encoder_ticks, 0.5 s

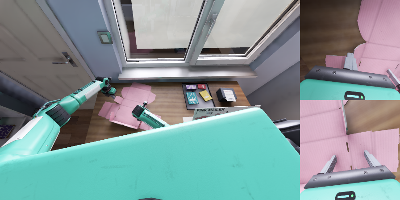R joints 7 1 -43 84 -4 -84 71, 439 -16 16, 16 -8 -98, -47 -88 0, 90. L joints 52 21 -75 49 70 -67 -1, 662 199 59, -6 -11 -99, -46 -88 12, 0. Torso joints 851. Base. Head -12 60. Camera 116 -13 865, 49 -10 -87, -21 -98 0
2125,2063,1560,3001,1999,1089,2854,90,2635,2283,1193,2608,2841,1285,2035,0,851,0,0,2048,1911,2732

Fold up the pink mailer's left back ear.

2127,2060,1559,2975,1999,1111,2857,90,2619,2277,1196,2688,2847,1265,2102,0,849,0,0,2048,1911,2732
